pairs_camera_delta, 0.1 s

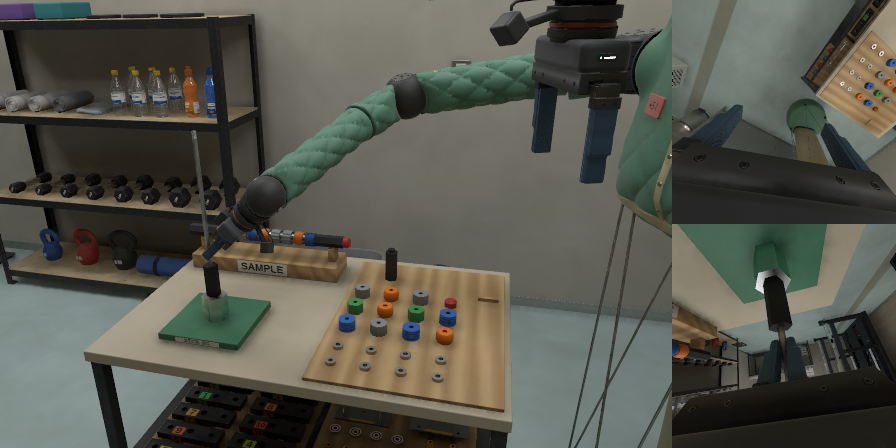R -290 65 1289, -67 60 44, -27 36 -89, 9. L 247 -74 604, 2 93 37, -7 -37 93, 110. Base. Camera 1503, -2 -93 -37

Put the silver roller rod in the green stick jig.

R: position x=+0 y=+2 z=+1 rotation rx=+0.0 ry=-0.2 rz=+0.4 grip=-9 | L: position x=+1 y=-1 z=+0 rotation rx=-0.1 ry=+0.0 rz=+0.1 | base forward=+0 left=+0 turn_left=+0.0
